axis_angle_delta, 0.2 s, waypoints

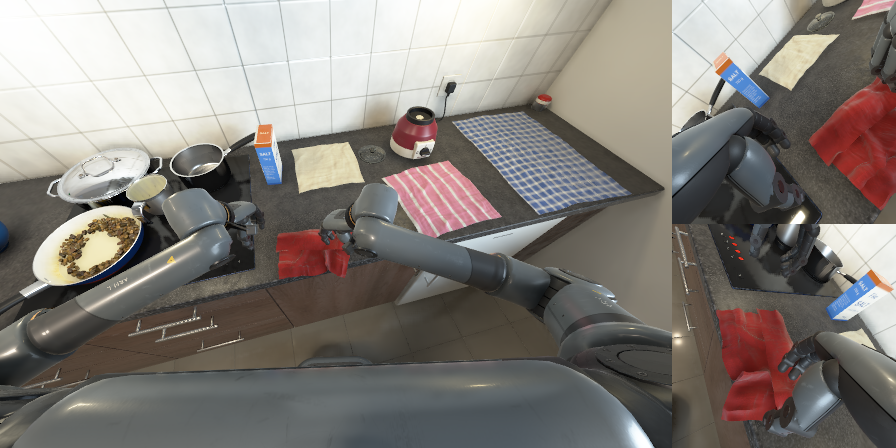R 434 -20 976, -10 -10 -99, 65 75 -14, 53, tips 17 12 124, 27 81 125, 6 82 125, -16 82 121. L 450 203 1013, -9 0 -100, -99 10 9, 50, tips 16 -14 124, 27 -80 125, 6 -81 125, -16 -80 121. Base. Head -2 55. Camera 122 -2 1520, 57 -2 -82, -3 -100 0

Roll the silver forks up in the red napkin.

right position: -0.3 -0.9 0.0; rotation: 0.00 -0.06 -1.00 8.5; gripper: 5.2; thumb: 0.0 0.0 0.0; index: 0.0 0.0 0.0; ring: 0.0 0.0 0.0
left position: -1.6 -1.5 -1.0; rotation: 0.01 0.20 0.98 2.6; gripper: 5.0; thumb: 0.0 0.0 0.0; index: 0.0 0.0 0.0; middle: 0.0 0.0 0.0; ring: 0.0 0.0 0.0
base: 0.0 0.0 0.0
